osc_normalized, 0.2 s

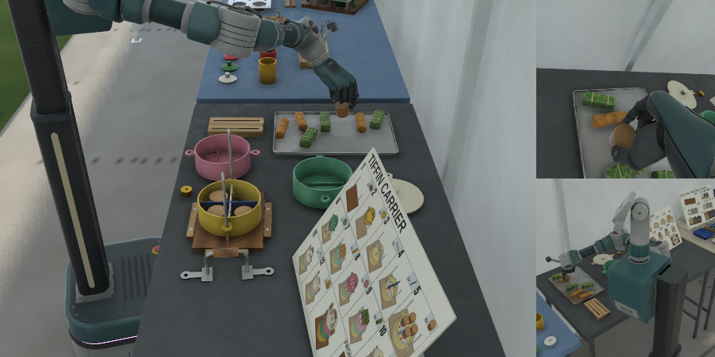R 687 -162 74, 17 9 -98, 55 -83 2, 22, tips 15 21 124, 15 71 126, 7 44 67, -10 40 59, -21 40 54. Base. Camera 131 -1556 867, 19 79 -58, 97 -24 -1

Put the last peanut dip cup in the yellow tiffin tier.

[-0.091, -0.177, 0.072, 0.000, 0.000, 0.000, 0.86, 0.001, 0.007, -0.006, 0.000, 0.000, 0.000, 0.000, 0.000, -0.006, 0.000, 0.003, -0.007, -0.001, 0.003, -0.006, 0.000, 0.000, 0.000]
